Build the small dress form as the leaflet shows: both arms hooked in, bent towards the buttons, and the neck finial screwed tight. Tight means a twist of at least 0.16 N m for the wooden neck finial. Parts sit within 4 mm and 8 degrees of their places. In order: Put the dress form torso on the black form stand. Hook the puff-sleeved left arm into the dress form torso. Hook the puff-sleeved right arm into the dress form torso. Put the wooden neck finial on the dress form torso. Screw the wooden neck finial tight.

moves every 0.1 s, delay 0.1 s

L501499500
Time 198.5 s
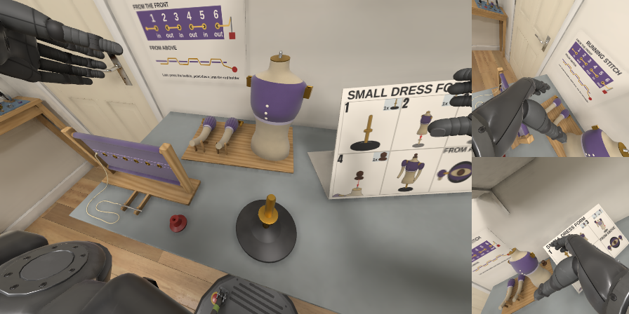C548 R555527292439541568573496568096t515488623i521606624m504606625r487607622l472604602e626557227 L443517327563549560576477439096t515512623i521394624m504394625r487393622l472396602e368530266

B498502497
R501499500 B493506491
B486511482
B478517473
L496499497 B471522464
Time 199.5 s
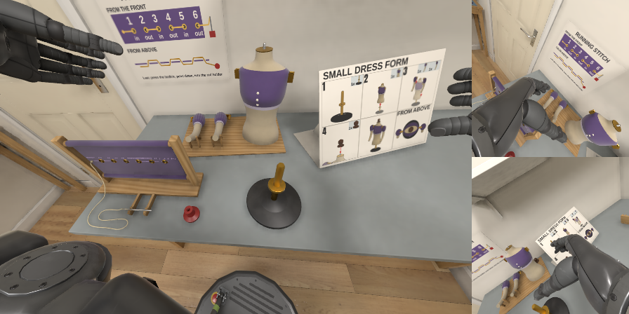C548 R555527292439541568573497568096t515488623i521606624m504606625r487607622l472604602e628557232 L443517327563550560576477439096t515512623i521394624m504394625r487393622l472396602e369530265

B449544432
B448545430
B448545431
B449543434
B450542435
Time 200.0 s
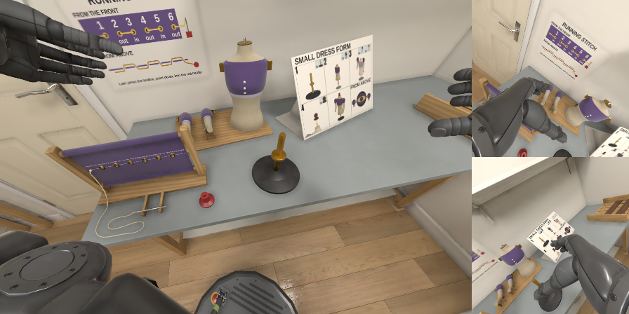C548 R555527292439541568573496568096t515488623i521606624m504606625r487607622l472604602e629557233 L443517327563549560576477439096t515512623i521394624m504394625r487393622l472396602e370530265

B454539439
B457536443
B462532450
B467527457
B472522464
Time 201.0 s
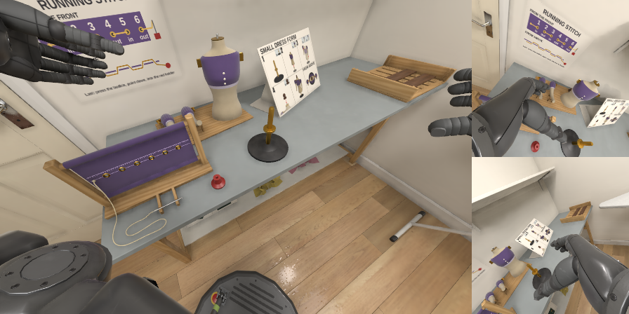C548 R555527292439541568573496568096t515488623i521606624m504606625r487607622l472604602e627557227 L443517327563549560575477439096t515512623i521394624m504394625r487393622l472396602e369530266

hold
hold
hold
hold
hold
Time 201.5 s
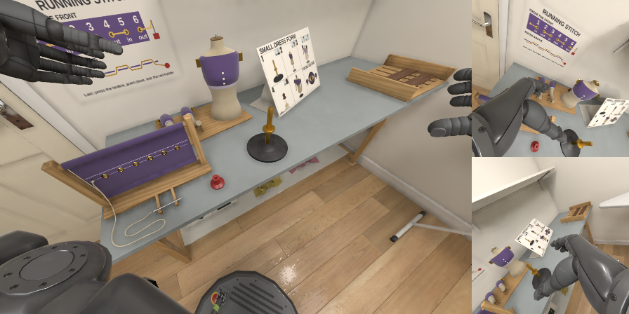C548 R555527292439541568573496568096t515488623i521606624m504606625r487607622l472604602e626556227 L443517327563549560575477439096t515512623i521394624m504394625r487393622l472396602e368530266

hold
R501498499 L501497499
R500493499e499494497 L500493498e499492495
R500486498e498488494 L499487498e498485492
R499481498501500500500e498483491 L499481498501500500500e497478490
R500478498e497480491 L500478498e498472488
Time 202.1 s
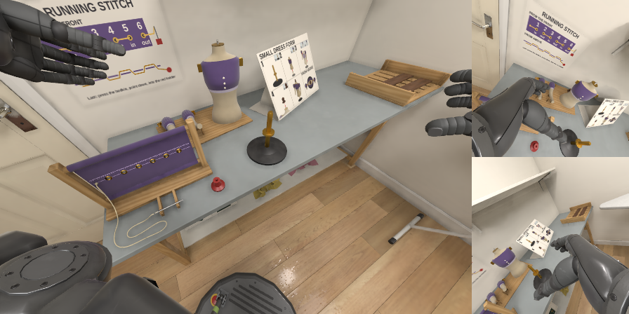C547 R556527294439541568573496568096t515488623i521606624m504606625r487607622l472604602e626558228 L444517328564549560575477438096t515512623i521394624m504394625r487393622l472396602e369531266

R500474499e497476493 L501474499e499468487
R501475500e497477494 L501474500e499469488
R501477500e497479494 L501477500e499472491
R501479500e497481494 L501479500e498474493
R500479500e497480494 L501478501e498473493
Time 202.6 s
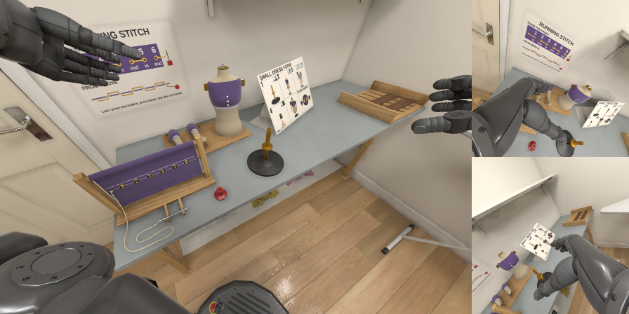C544 R559527299439541568574496568096t515488623i521606624m504606625r487607622l472604602e628559230 L447517334564549560575478438096t515512623i521394624m504394625r487393622l472396602e371528267

R501480501e497481493 L500479501e498474494
R501479501e498480493 L501479501e498474494
R502479501e498479494 L501479501e499473494
R501480501e498480495 L501479501e499474495
R501479501e498479495 L501479501e499474495
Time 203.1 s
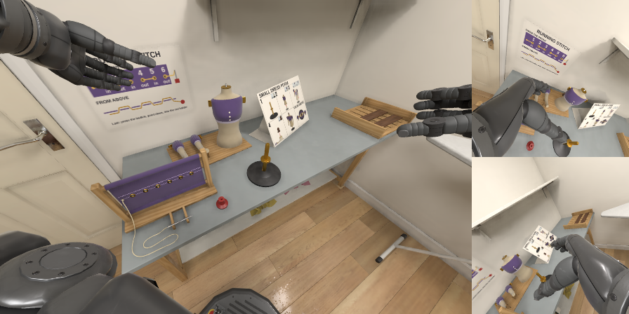C542 R561528305440541569574496567096t515488623i521606624m504606625r487607622l472604602e629561232 L449519340564549559575478438096t515512623i521394624m504394625r487393622l472396602e373526269

R501478501e498478496 L501478501e500473495
R502479501e498479495 L501479501e500474496
R502480501e498480496 L502479501e500475497
R501480502e498480497 L502480501e500476498
R501480502e498479497 L501479502e500476498
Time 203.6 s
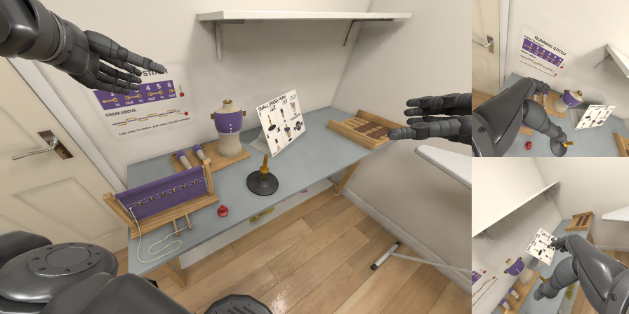C540 R563530309440541569574496567096t515488623i521606624m504606625r487607622l472604602e629562234 L451520344564549559575478438096t515512623i521394624m504394625r487393622l472396602e375525271

R501481501e499480497 L501480502e500476498
R502480501499500500500e499479498 L501479502e500475497
R502479501e499479499 L502478501e500475498
R501479501e499479498 L501479501499500500500e500476498
R501482501e500481497 L501482501e499478499
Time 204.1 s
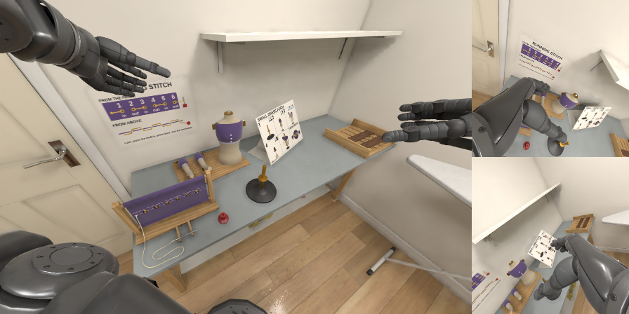C539 R564531311440541568574496568096t515488623i521606624m504606625r487607622l472604602e630563235 L452521347564549559575477438096t515512623i521394624m504394625r487393622l472396602e376523272

R501487501e500485496 L501487501e499483500
R501493501e500491497 L502492501e499490500
hold
L501499500
hold
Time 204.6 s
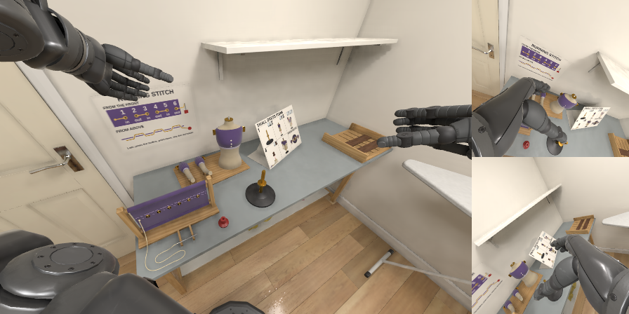C539 R564533312440541568574496568096t515488623i521606624m504606625r487607622l472604602e630563234 L453523347564549559575477438096t515512623i521394624m504394625r487393622l472396602e376523272

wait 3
Lr500501500
Li501500500m501500500r500518501l500505503
Li502500500r501547490l503533506
Li502500500m502500500r502562461l507560489
Lr502544450l507557460
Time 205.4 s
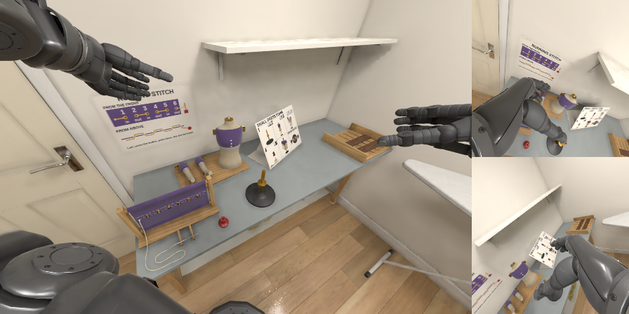C539 R564533312440541568574496567096t515488623i521606624m504606625r487607622l472604602e630563234 L453523347564549559575477438096t515512623i522395624m505394625r488429618l474417609e376523272

Lr502517458l502529455
Lr501502480l501506472
hold
L501499501t500498501i501505501m500502500r500501497l501500495
L501501505501502501500t500493501i501511501m500508500
